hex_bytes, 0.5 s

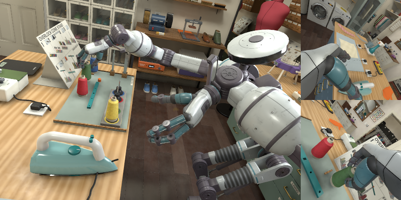R -268 522 1151, -33 94 12, -82 -22 -53, 37, tips 22 29 153, 34 86 155, 9 86 154. L 78 360 519, -89 43 13, 3 -22 97, 119, tips 21 14 152, 30 -130 154, 6 -130 154. Base. Camera 1523, 9 51 85, 98 -18 0

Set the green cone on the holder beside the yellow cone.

BC082E477800800800D00800800800800800800800800800800800800800800800000800800800800800800800800800800800800
